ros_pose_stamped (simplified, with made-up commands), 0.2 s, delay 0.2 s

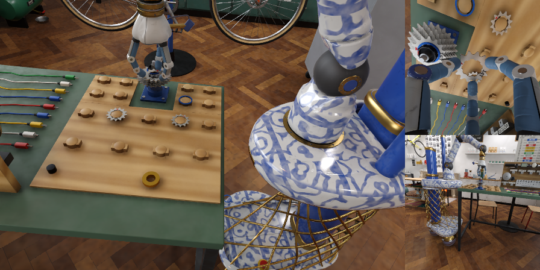R 474 -146 1003, 0 1 -100, 34 94 1, 43, tips 0 -29 147, 26 15 147, -26 15 147. Base. Camera 460 484 1401, -15 -69 -71, -99 13 8
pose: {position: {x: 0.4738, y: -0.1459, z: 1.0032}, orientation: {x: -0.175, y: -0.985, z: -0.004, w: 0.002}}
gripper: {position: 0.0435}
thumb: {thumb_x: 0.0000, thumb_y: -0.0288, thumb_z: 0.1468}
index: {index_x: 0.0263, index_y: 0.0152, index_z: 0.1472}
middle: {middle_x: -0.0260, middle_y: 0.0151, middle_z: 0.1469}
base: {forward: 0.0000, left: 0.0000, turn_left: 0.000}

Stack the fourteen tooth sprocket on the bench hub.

pose: {position: {x: 0.4772, y: -0.2254, z: 1.0030}, orientation: {x: -0.095, y: -0.995, z: -0.002, w: -0.002}}
gripper: {position: 0.0285}
thumb: {thumb_x: 0.0000, thumb_y: -0.0190, thumb_z: 0.1437}
index: {index_x: 0.0133, index_y: 0.0073, index_z: 0.1421}
middle: {middle_x: -0.0132, middle_y: 0.0080, middle_z: 0.1419}
